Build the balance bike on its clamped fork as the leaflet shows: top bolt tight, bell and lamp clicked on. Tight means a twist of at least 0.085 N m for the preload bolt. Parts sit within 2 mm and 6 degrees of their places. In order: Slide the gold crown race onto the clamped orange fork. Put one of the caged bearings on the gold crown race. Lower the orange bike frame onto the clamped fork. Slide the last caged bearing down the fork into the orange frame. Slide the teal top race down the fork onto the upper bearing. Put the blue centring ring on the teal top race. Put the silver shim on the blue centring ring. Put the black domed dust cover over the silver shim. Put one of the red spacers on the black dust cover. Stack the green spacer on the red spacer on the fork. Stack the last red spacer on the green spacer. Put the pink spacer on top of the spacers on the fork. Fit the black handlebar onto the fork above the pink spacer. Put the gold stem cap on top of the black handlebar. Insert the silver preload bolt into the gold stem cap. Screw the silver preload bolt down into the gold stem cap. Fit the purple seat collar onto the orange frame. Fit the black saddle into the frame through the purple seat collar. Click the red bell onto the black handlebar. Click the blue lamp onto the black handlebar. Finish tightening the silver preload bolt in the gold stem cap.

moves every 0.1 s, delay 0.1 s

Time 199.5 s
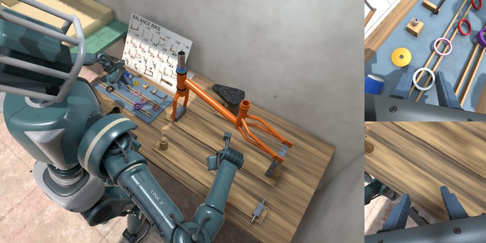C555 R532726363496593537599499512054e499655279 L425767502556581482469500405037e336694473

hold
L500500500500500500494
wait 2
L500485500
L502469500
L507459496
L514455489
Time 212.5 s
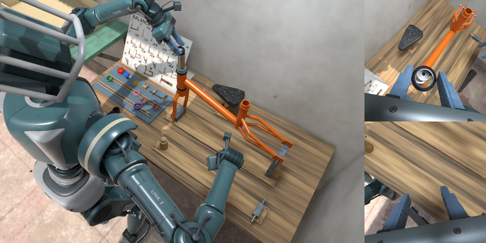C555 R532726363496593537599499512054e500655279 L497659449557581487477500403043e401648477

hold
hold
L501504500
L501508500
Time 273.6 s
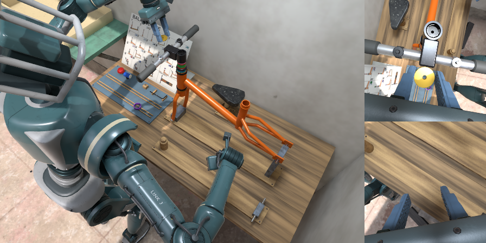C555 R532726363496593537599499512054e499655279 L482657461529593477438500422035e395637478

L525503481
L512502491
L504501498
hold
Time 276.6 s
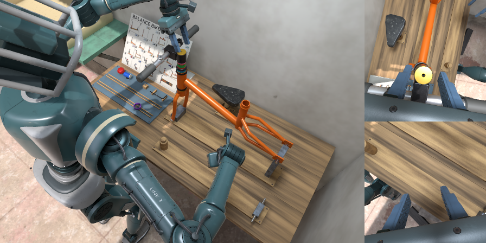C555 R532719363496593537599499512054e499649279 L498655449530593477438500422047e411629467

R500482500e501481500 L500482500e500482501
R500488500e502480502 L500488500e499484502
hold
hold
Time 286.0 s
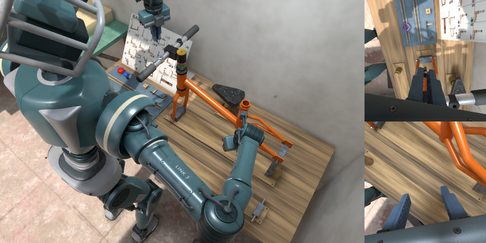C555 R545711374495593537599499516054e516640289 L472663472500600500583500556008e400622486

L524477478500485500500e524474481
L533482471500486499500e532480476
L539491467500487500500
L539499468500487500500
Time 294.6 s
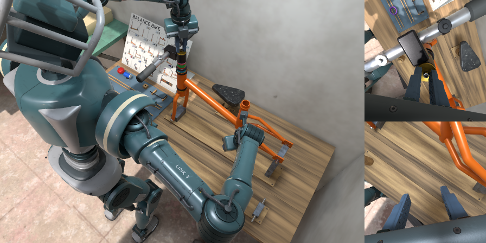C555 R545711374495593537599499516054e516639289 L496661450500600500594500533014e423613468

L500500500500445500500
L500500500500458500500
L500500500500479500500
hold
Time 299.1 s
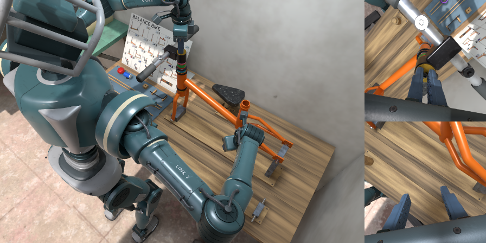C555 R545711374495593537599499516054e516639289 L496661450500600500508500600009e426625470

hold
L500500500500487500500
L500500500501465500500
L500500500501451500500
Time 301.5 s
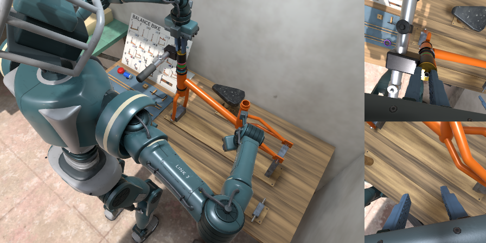C555 R545711374495593537599499516054e516639289 L496661450500600500588500453014e424616469

L500500500500446500500
L500500500500446500500
L500500500500445500500
L500500500500445500500
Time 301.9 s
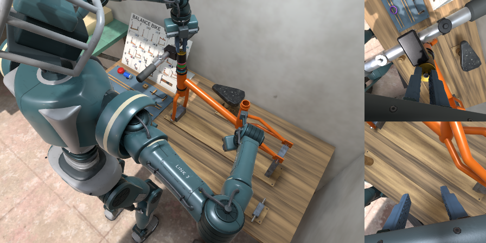C555 R545711374495593537599499516054e516640289 L496661450500600500594500533014e423613468

L500500500500445500500
L500500500500458500500
L500500500500480500500
L500500500
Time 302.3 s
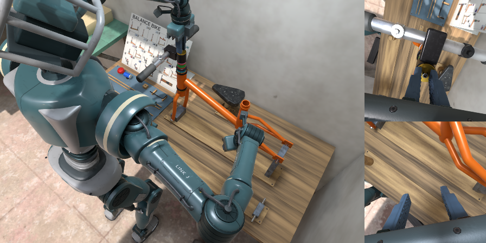C555 R545711374495593537599499516054e516640289 L496661450500600500552500585014e423610467

hold
L500499500500501500486
hold
L500500500
hold
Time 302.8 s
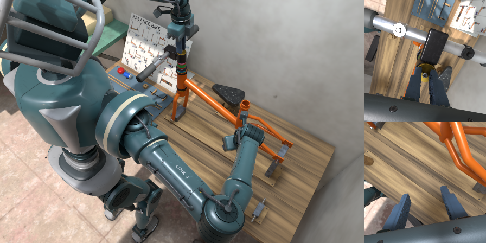C555 R545711374495593537599499516054e516640289 L496661450500600500551500586014e423610467

hold
hold
hold
hold
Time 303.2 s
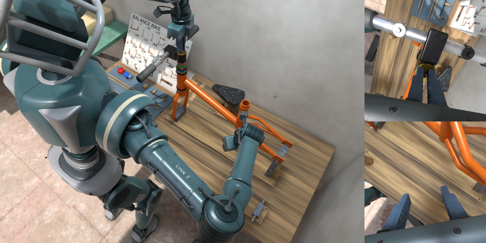C555 R545711374495593537599499516054e516639289 L496661450500600500551500586008e423610467

L500500500500512500500
L500500500500534500500
L500500500500550500500
L500500499500554500500
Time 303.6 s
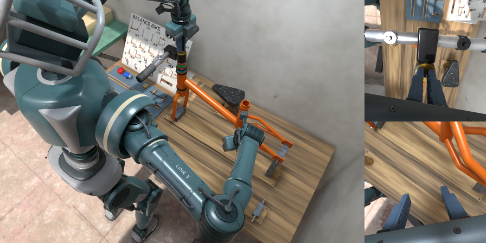C555 R545711374495593537599499516054e516640289 L496661450500600500577499564008e423611467

L499500499500554501500
L499500499500555501500
L498500499500555501500
L498500499499555500500
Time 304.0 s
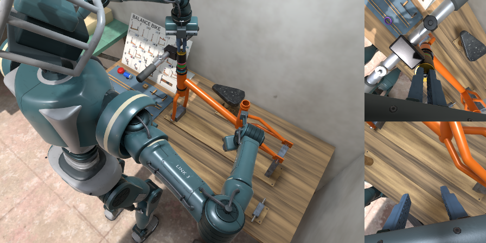C555 R545711374495593537599500516054e516640289 L497661450500600501599500487008e423614468

L497500499499555501500
L497500499500556501500
L497500499500556501500
L496500500500554501500
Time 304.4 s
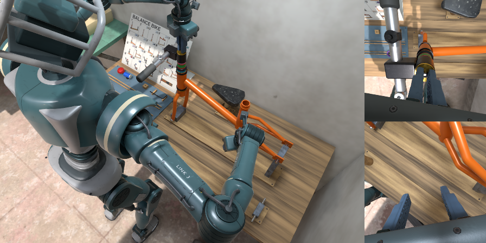C555 R545711374495593537599500516054e516640289 L497661450501600500556500417008e424617469

L496501500500554501500
L496501501500555501500
L496501501500555501500
L496501501501554501500
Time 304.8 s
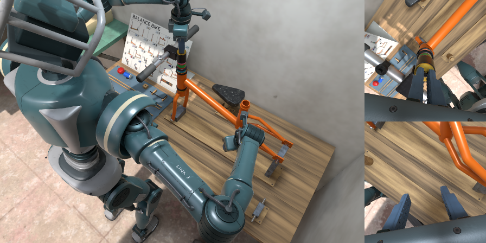C555 R545711374495593537599500516054e516639289 L497661450501600500477500403008e424619470

L496501501501555501500
L497501502501555502500
L497501502501554502500
L497501502500555501500
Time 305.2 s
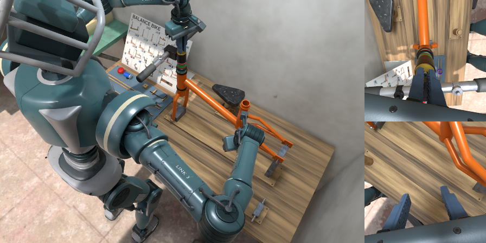C555 R545711374495593537599499516054e516639289 L497661449501600500418501443008e425621470

L497501502500555501500
L497501503501555501500
L498501503501555501500
L498500502500554501500
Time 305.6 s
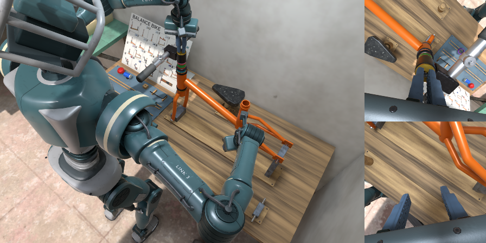C555 R545711374495593537599499516054e516639289 L497661449501600500403501522008e425623470

L498500502500554501500
L498500502501554501500
L498500502501554500500
L499500502500555500500
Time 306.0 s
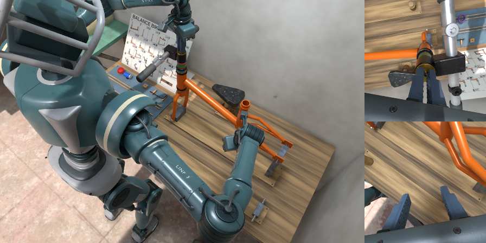C555 R545711374495593537599499516054e516640289 L497661450501600500460500591007e425624470

L499500502500543501500
L499500501500521501500
hold
hold
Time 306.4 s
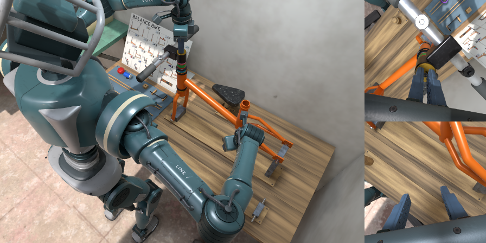C555 R545711374495593537599499516054e516640289 L496661450500600500509500600007e426625470

L499500501500499500510
L499500501500499500507
hold
hold
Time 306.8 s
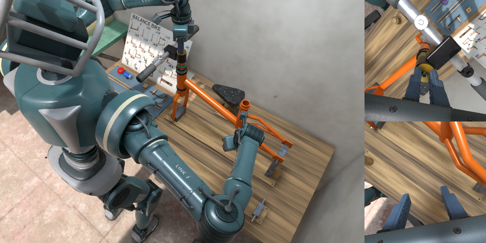C555 R544711374495593537599499516054e516640289 L496661450500600500508500600014e426625470

L500500500501496500500
L500500500501477500500
L500500500500456500500
L500500500500447500500e497488499
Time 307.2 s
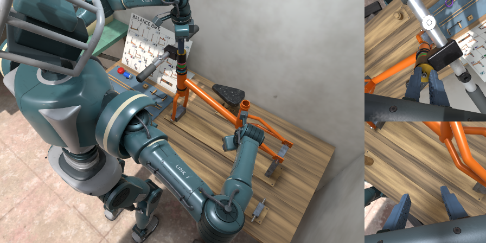C555 R545711374495593537599499516054e516640289 L496661450500600501484499599014e425624470

L500500500500446500500
L500499500500445500500
L500500500500445500500
L500500501500445500500
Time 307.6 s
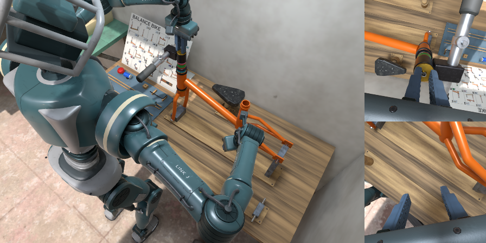C555 R545711374495593537599499516054e516639289 L496661450500600500416500555015e425621470

L500500501500445500500
L500500500501446500500
L500500500501445500500e497493499
L500500499500445499500
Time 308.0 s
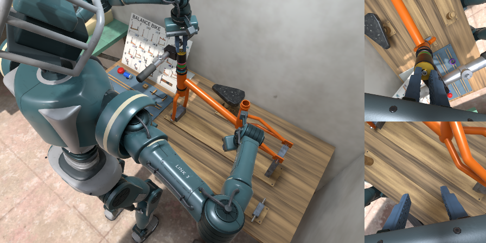C555 R545711374495593537599499516054e516639289 L496661450500600500403500475014e424619469

L500500500500445499500
L500500500500445500500
L500500500500445500500
L500500499500445500500
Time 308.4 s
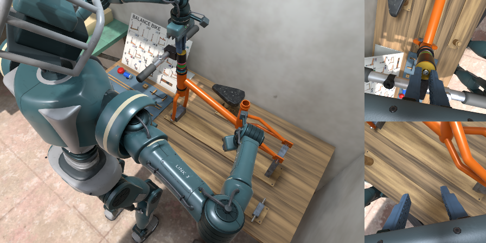C555 R545711374495593537599499516054e516639289 L496661450500600500453500412014e424617469

L500500500500445500500
L500500500500445500500e499491497
L500499500500446500500
L500499500500445500500
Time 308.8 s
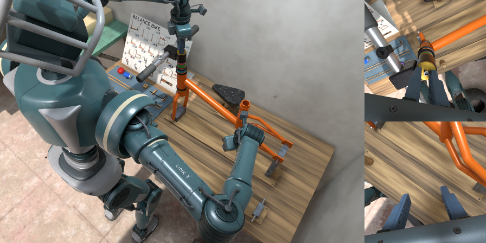C555 R545711374495593537599499516054e516639289 L496661450500600500534500406014e423614468

L500500500500445500500
L501500500501445500500
L500500500500446500500
L500500500500446500500
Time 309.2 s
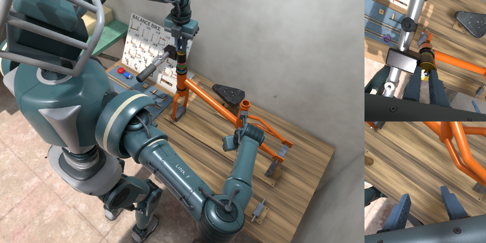C555 R545711374495593537599499516054e516639289 L496661450500600500592500462014e423610467

L500500500500445500500
L500500500500446500500
L500499500500445500500e499488493
L500500500500445500500
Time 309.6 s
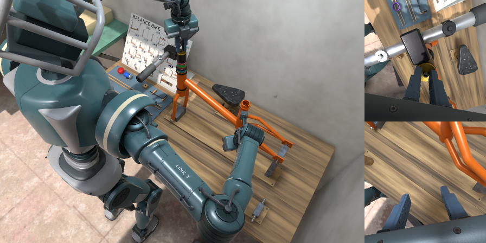C555 R545711374495593537599499516054e516639289 L496661450500600500595500533014e422607465

L500500500500449500500
L500500499500468500500
hold
hold
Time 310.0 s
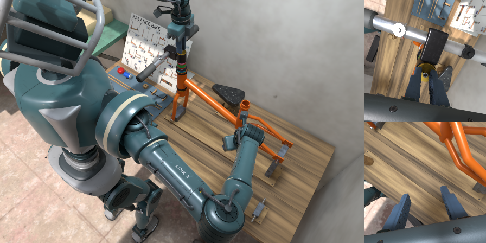C555 R545711374495593537599499516054e516639289 L496661450500600500551500586014e422603463

L500500501500500500485
hold
hold
hold
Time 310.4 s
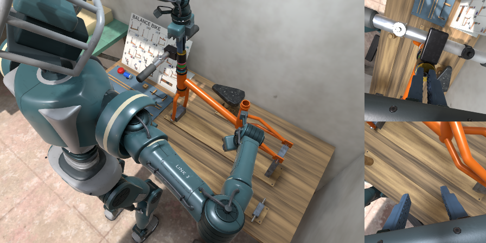C555 R545711374495593537599499516054e516639289 L496661450500600500551500586009e422603462

L499500500500504500500
L499500500500523500500
L499500500500544500500
L499500500500553500500
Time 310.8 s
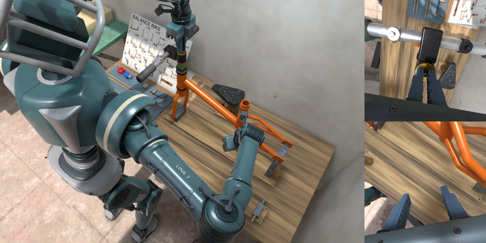C555 R545711374495593537599499516054e516639289 L496661450500600500570500572008e422604463

L499500500500555501500
L499500499500556501500
L498500499500555500500
L498500499500556500500
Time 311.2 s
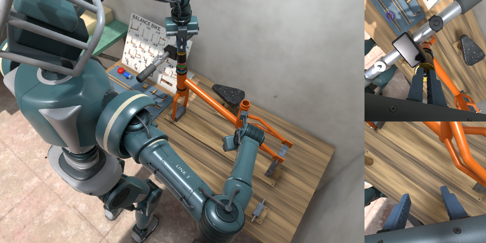C555 R545711374495593537599499516054e516639289 L497661450500600500600500498008e423608465

L498500499500556501500
L497500499500556501500
L497500500500555501500
L497500500500556501500
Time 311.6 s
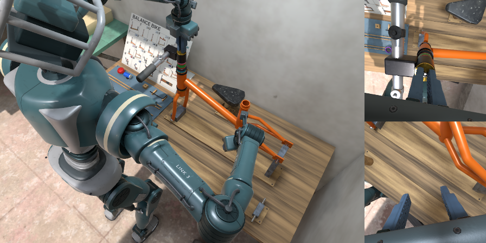C555 R545711374495593537599500516054e516639289 L497661450501600501573500432008e423611467

L497500500500556501500
L497500500500555501500
L496500501500556502500
L496500501500555502500
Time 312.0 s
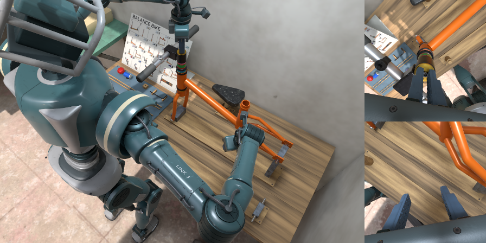C555 R545711374495593537599500516054e516639289 L497661450501600500488500401008e423615468

L496500501500555501500
L496500502500556501500
L497500502501556501500
L497500502501556501500
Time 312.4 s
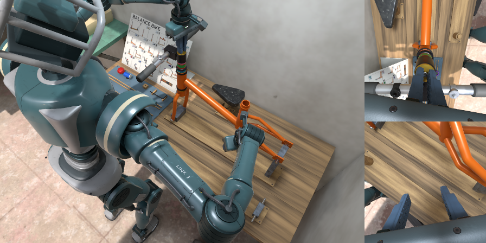C555 R545711374495593537599500516054e516639289 L497661449501600499418500443008e424618469

L497500502501555501500
L497500503500555501500
L497500503500555501500
L498500503501555500500
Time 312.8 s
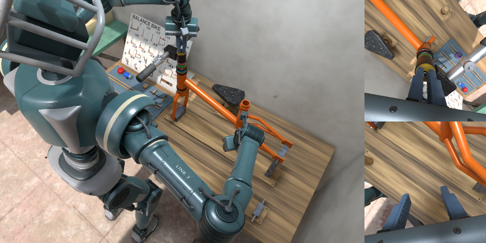C555 R545711374495593537599499516054e516639289 L497661449500600499402501522008e425620469

L498500503501555500500
L498500503500555501500
L499500502500556501500
L499500502500556500500
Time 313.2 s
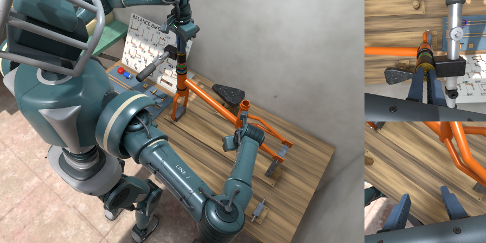C555 R545711374495593537599499516054e516639289 L496661450500600500450500587008e425622470

L499500502500552500500
L499500502500532500500
hold
hold
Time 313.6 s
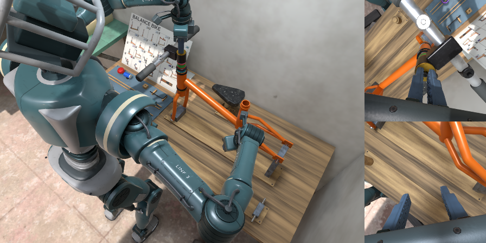C555 R545711374495593537599499516054e516639289 L496661450500600500508500600008e425623470

hold
L499500501501500500510
L499500501500500500507
hold
